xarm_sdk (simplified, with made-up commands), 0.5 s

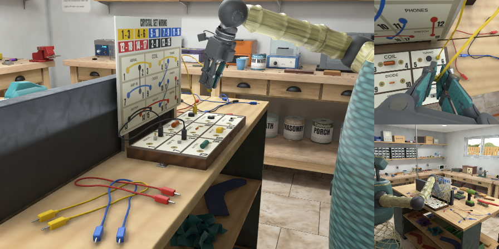R 697 -302 1033, 37 -5 -93, -13 -99 0, 11. Base. Camera 52 684 1219, 57 -77 -27, -80 -60 2
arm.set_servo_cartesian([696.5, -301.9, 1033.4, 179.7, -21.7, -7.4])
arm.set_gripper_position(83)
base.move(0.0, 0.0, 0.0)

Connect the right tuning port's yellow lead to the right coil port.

arm.set_servo_cartesian([718.8, -198.4, 1026.6, 180.1, -22.1, 27.9])
arm.set_gripper_position(16)
base.move(-0.1, 0.0, 0.0)
